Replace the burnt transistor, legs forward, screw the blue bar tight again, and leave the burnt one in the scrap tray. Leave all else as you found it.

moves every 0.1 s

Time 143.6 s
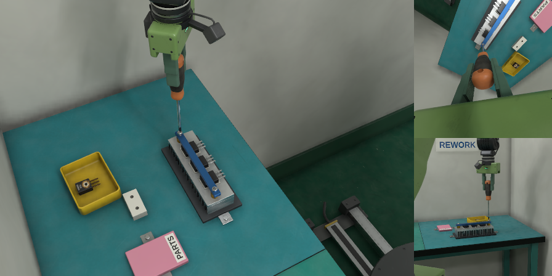C550 R484641403500600500483500401031e571504381

R500500501500460500500
R500500501500460500500
R499500501500459500500
R499499501500459500500
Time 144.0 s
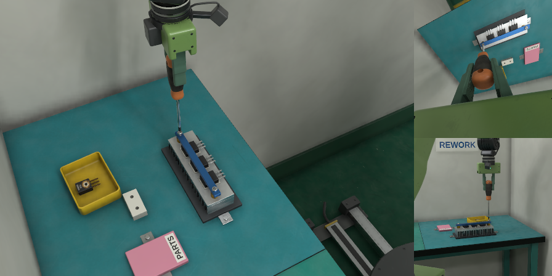C550 R484641404500600500543500410031e570504382

R500500501500460500500
R500500500500460500500
R499500500500460500500
R499500500500460500500
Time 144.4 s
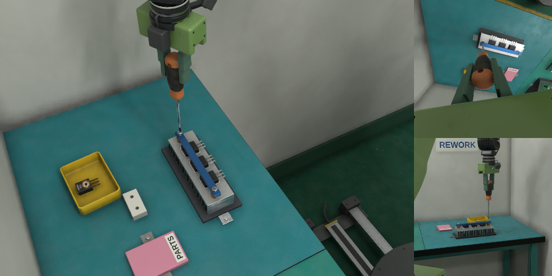C550 R484641404500600500587500451031e570504382

R499500501500460500500
R499499500500460501500
R499500500500460501500
R499502500500467500500
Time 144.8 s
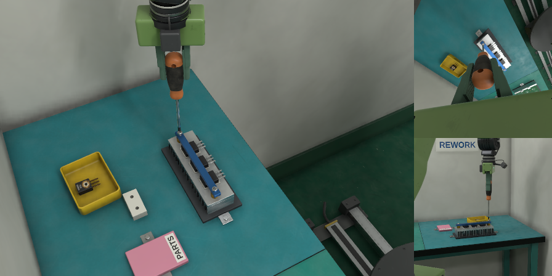C550 R483641404500600500600500508031e570504382

R499506500500483500500
R500507500500503500500
R501504500500524500500
R501504500500536500500
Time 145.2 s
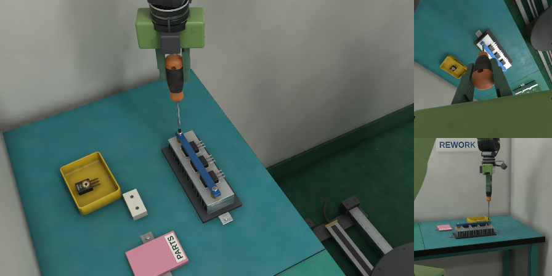C550 R483642404500600500600500494031e569505382

R501504500500540500500
R501504500500541500500
R501504500500542500500
R501504499500542500500
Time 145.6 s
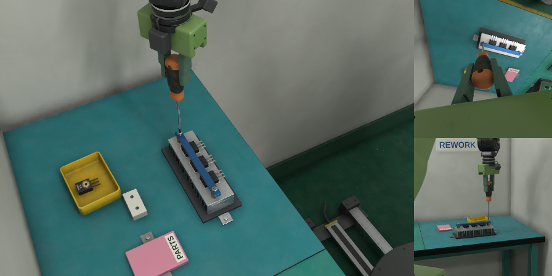C550 R484642404499600500578500438031e570505382

R501504499500542499500
R501504499500541499500
R501504500500541500500
R501504499500542500500
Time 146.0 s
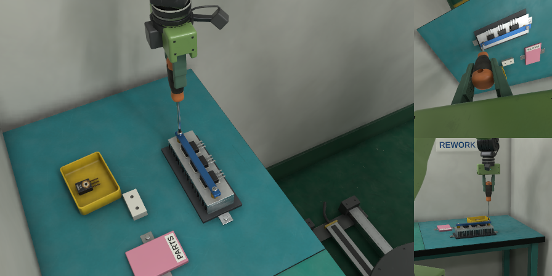C550 R484642404499600500529500404031e570504382

R500504499500542499500
R500504499500541499500
R501504499499541500500
R501504499500541500500
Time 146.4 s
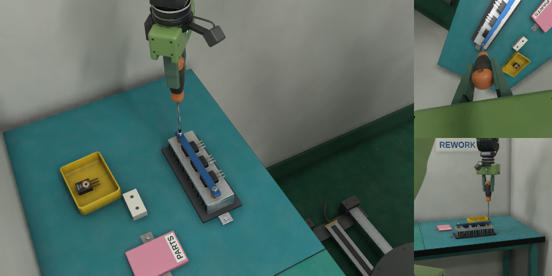C550 R484642403499600500468500405031e570504382

R500504499500542499500
R499504499499542499500
R500504499499541500500
R500504499500541500500
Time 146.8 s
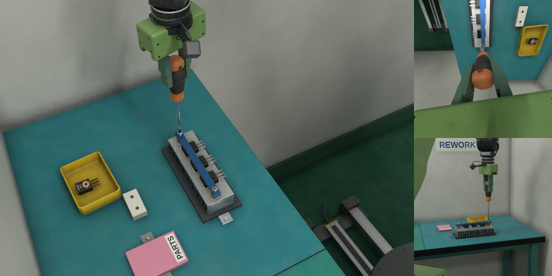C550 R484642403500600500419500441031e570505381

R500504499500541500500
R499504499499542500500
R499504499499542500500
R499504499500541500500
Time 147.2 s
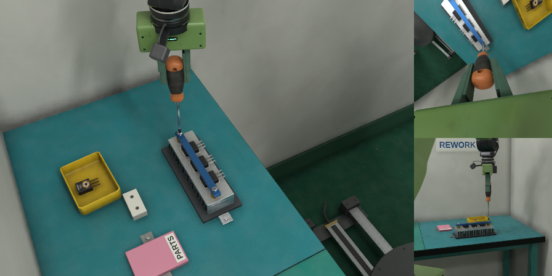C550 R483642403500600501400500498031e569505381

R499504499500541500500
R499504500499541500500
R499504500499542500500
R499504500500542500500
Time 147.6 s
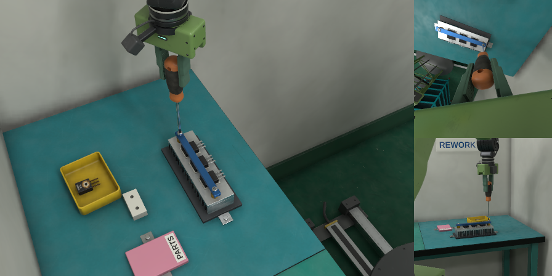C550 R483642403500600500417500556031e569505381

R499504500500541500500
R499504500500541500500
R500504500500542500500
R500504500500542500500
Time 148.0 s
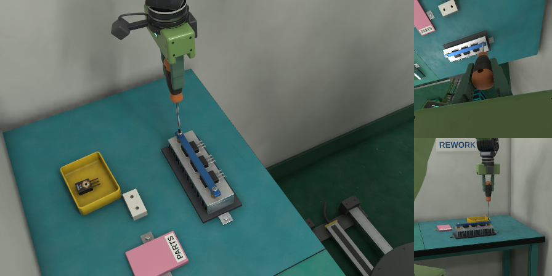C550 R483642403500600501465500594031e569505381

R500504501500536500500
R499504500499521500500
R500504500
hold
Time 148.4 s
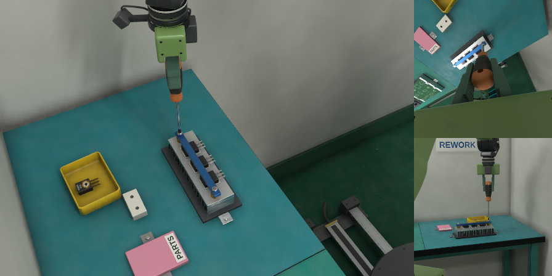C550 R483642403500600500489500599031e569505382

hold
R500500499500495500500
R500496499500488500500
R500495499500476500500
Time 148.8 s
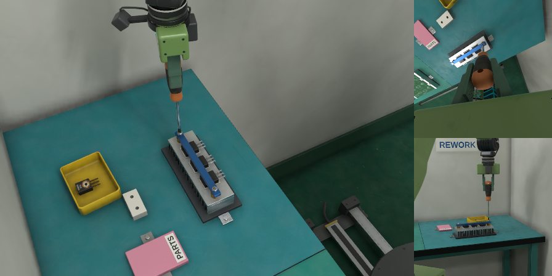C550 R483641403500600500476500597031e569505381

R500497499500466500500
R500500499500462500500
R501500499500460500500
R501499500500460500500
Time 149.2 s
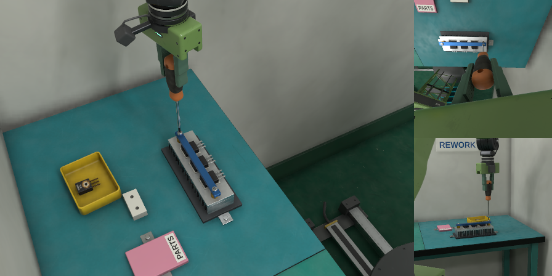C550 R483641403500600500426500568031e570505381

R501499500500460500500
R501500500500460500500
R501500499500460500500
R501500500500460500500
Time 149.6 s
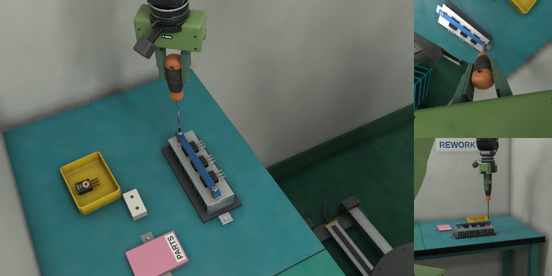C550 R483641403500600500401500513031e570504381

R501500500500459500500
R501500500500459500500
R501500500500460500500
R501500501500460500500
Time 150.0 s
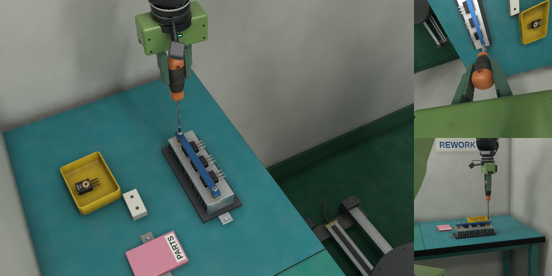C550 R484641403500600500411500454031e570504381

R500500501500460500500
R500499501500460500500
R501499501500460500500
R501500501500460500500
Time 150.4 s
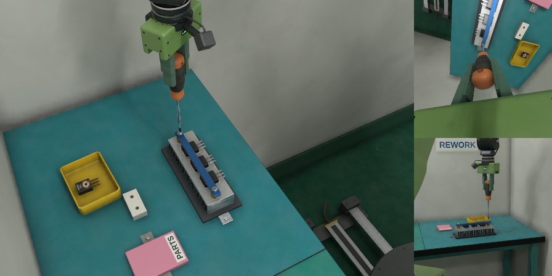C550 R484641403500600500454500411031e571504381

R500500501500460500500
R500500501501459500500
R500500501501459500500
R500500500500460500500
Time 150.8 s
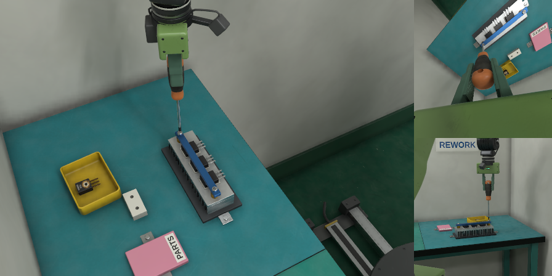C550 R484641403500600500514500401031e570504381

R500500501500460500500
R500500501500460500500
R499500501500460500500
R499500501500460500500
